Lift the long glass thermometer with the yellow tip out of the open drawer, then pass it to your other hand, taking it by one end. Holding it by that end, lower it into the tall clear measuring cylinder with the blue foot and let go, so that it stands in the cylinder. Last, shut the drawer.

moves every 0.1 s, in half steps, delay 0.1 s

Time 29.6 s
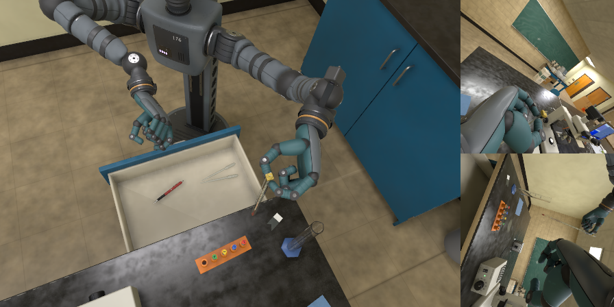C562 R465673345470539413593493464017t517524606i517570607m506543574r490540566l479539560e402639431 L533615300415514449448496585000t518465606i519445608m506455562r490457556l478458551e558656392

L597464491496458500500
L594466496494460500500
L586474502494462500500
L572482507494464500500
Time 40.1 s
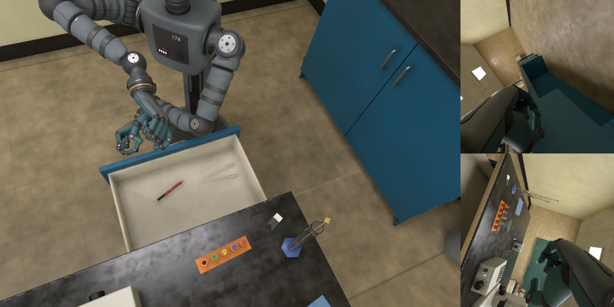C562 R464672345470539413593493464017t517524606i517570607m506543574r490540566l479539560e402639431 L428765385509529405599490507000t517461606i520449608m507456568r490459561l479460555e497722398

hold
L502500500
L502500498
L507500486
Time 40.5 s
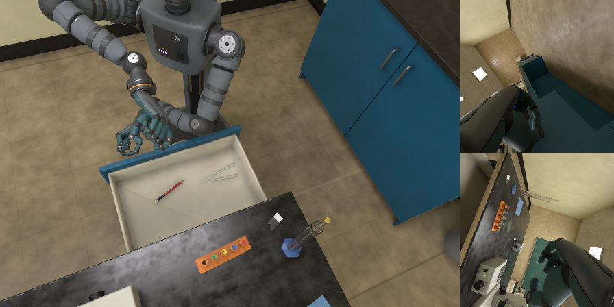C562 R464673345470539413593493464017t517524606i517570607m506543574r490540566l479539560e402639431 L428766385509529405599491506000t517461606i520449608m507456568r490459561l479460555e498722397

L512498475
L514498469
L514498465t501498499
L517500457i500502499l500500499
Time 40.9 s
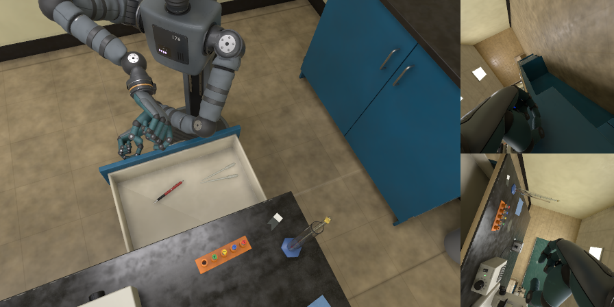C562 R464673345470539413593493464017t517524606i517570607m506543574r490540566l479539560e402639431 L430766379509529405599491506000t517461606i520449608m507456568r490459561l479460555e502720394

L522500449
L531500426
L538500406i500502499e545466463
L543500397e547462463
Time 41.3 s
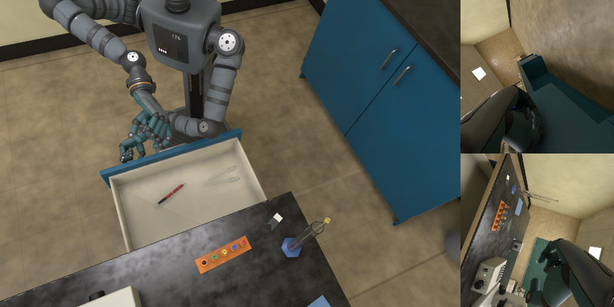C562 R464672346470539413593493464017t517524606i517570607m506543574r490540566l479539560e402639431 L434766370509529405599491506000t518460605i520449608m507456568r490459561l478460555e508716389

L545500397e548464469
R502498502 L543500401t500499500
L541500403i501501499
L541498403
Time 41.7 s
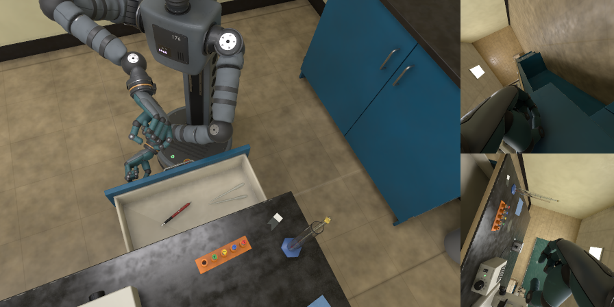C562 R464672345470539413593493464017t517524606i517570607m506543574r490540566l479539560e402639431 L442766351509529405599491507000t518460605i519449608m507456568r490459561l478460555e516710385

L543498401i500501499
L543498401
L543498401e521476489
L543498401e517478491
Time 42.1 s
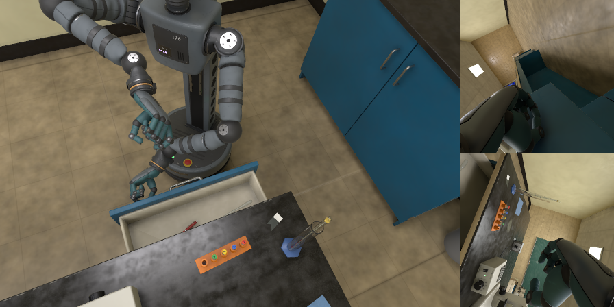C562 R464672345470539413593493464017t517524606i517570607m506543574r490540566l479539560e402639431 L449766334509529405599491507000t518460605i519449607m507456568r490459561l478460555e521706382

L545498401e513484493
L545498403
L543496405
L540496413
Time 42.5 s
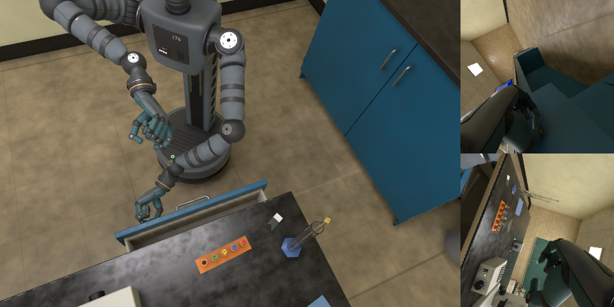C562 R464672345470539413593493464017t517524606i517570607m506543574r490540566l479539560e402639431 L456766315509529405599491507000t517460605i519448607m507456568r490459561l478460555e522704381

L535496422t500500501
L528498440
L523496455
L518496467t501500500
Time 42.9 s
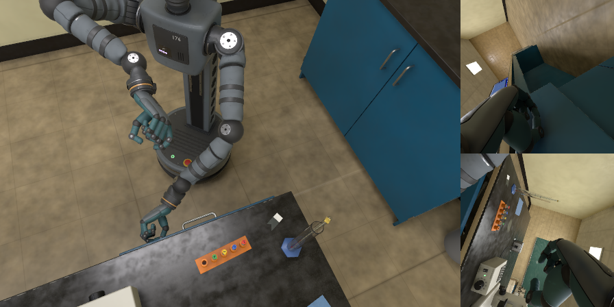C562 R464672345470539413593493464017t517524606i517570607m506543574r490540566l479539560e402639431 L461766302509529405599491507000t517460605i519448607m507456568r490459561l478460555e520706382

L516496469
L516496469
L516496473
L513496483
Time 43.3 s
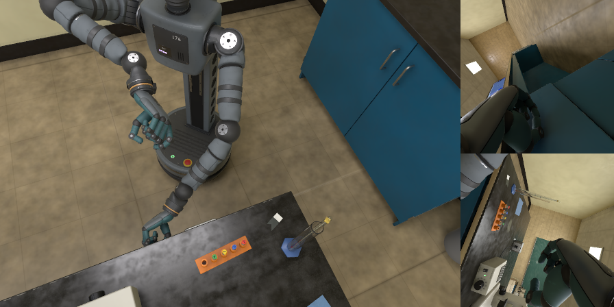C562 R464672345470539413593493464017t517524606i517570607m506543574r490540566l479539560e402639431 L463766297509529405599491507000t517460605i519449607m507456568r490459561l478460555e518707382

L511494491
hold
hold
L497492518t500501501i500500499m500500501l501500501
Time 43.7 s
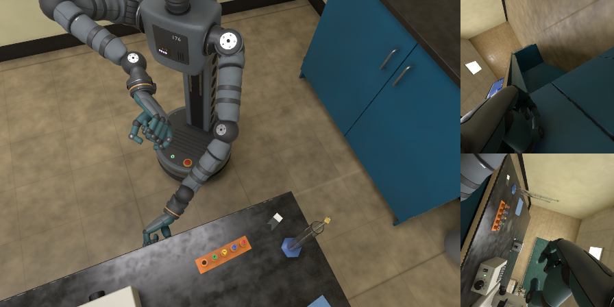C562 R464672345470539413593493464017t517524606i517570607m506543574r490540566l479539560e402639431 L464766296509529405599491507000t518460604i519448607m507456568r490459561l478460555e518707383

L487490543t499508502i499492501m500500502r500500502l501500502e524484494
L469484578t499514502i498483501m499499503l501501503e529478492
L461476600t500515501i498482501m499499503r500500502e527478492
L459464603t500511500m500500502r500500502l500501502e519476491
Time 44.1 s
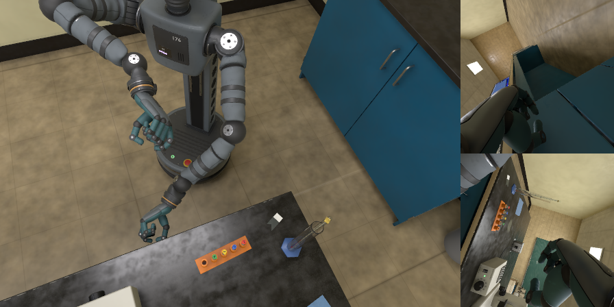C562 R465673345470539413593493464017t517524606i517570607m506543574r490540566l479539560e402639431 L459763310509529405599491506013t517472607i518434608m506455571r490459563l479461557e524702381

L461454596t500505500m500501504r500500502l500500502
R500500502 L469456574r500500502
L479464549r500500502
L486476525l500500501
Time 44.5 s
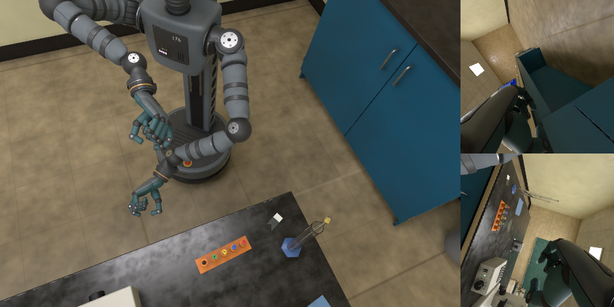C562 R465673345470539413593493464017t517524606i517570607m506543574r490540566l479539560e402639431 L452754327509529405599491506019t517477607i517429608m506456574r490459565l479461559e527698379

Lt500499500i500501500
hold
hold
hold
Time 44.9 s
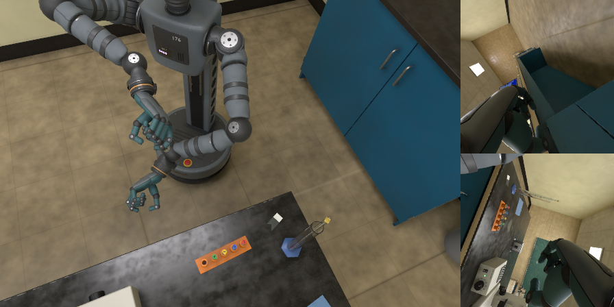C562 R465673345470539413593493464017t517524606i517570607m506543574r490540566l479539560e402639431 L452753327509529405599491506018t517476607i517430608m506456574r490459566l479461560e526698379

hold
hold
hold
hold
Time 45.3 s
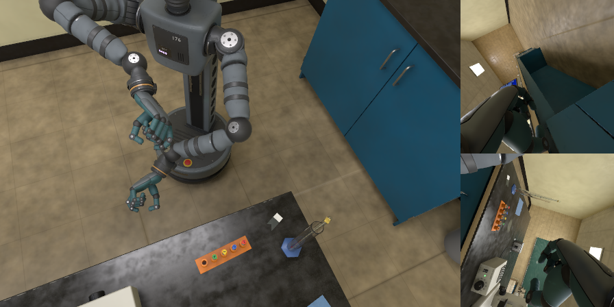C562 R465673345470539413593493464017t517524606i517570607m506543574r490540566l479539560e402639431 L451753327509529405599491506018t517476607i517430608m506456574r490459566l479461560e526698379

hold
hold
hold
hold
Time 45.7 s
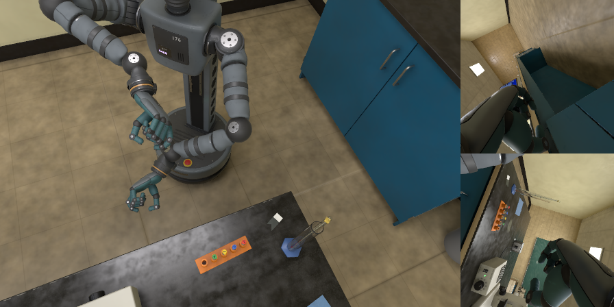C562 R465673345470539413593493464017t517524606i517570607m506543574r490540566l479539560e402639431 L451753327509529405599491506018t517476607i517430608m506456574r490459566l479461560e526698379

done
